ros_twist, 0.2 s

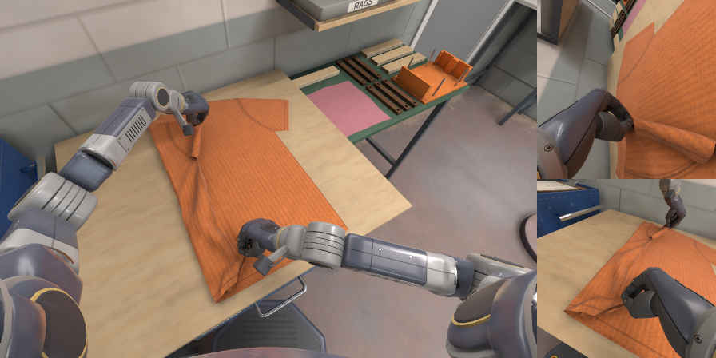R 272 56 177, -25 37 -89, 83 56 0, 0, tips 15 52 119, 18 58 125, 3 56 125, -12 53 121, -28 54 109. L 701 234 194, 26 23 -94, -69 72 -1, 0, tips 16 -46 121, 17 -59 126, 4 -55 124, -13 -51 122, -28 -53 110. Base. Head 0 57. Camera 104 0 774, 54 0 -84, 0 -100 0

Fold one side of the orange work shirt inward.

right_twist: {linear: {x: 0.003, y: -0.006, z: -0.017}, angular: {x: 0.02, y: 0.01, z: 0.00}}
right_gripper: {position: 0.000}
right_thumb: {thumb_x: 0.000, thumb_y: 0.000, thumb_z: 0.000}
right_index: {index_x: 0.000, index_y: 0.000, index_z: 0.000}
right_middle: {middle_x: 0.000, middle_y: 0.000, middle_z: 0.000}
right_ring: {ring_x: 0.000, ring_y: 0.000, ring_z: 0.000}
right_little: {little_x: 0.000, little_y: 0.000, little_z: 0.000}
left_twist: {linear: {x: 0.009, y: -0.010, z: -0.031}, angular: {x: 0.00, y: 0.00, z: 0.00}}
left_gripper: {position: 0.000}
left_thumb: {thumb_x: 0.000, thumb_y: 0.000, thumb_z: 0.000}
left_index: {index_x: 0.000, index_y: 0.000, index_z: 0.000}
left_middle: {middle_x: 0.000, middle_y: 0.000, middle_z: 0.000}
left_ring: {ring_x: 0.000, ring_y: 0.000, ring_z: 0.000}
left_little: {little_x: 0.000, little_y: 0.000, little_z: 0.000}
cmd_vel: {linear: {x: 0.000, y: 0.000}, angular: {z: 0.00}}
head: {pan: 0.00, tilt: 0.00}
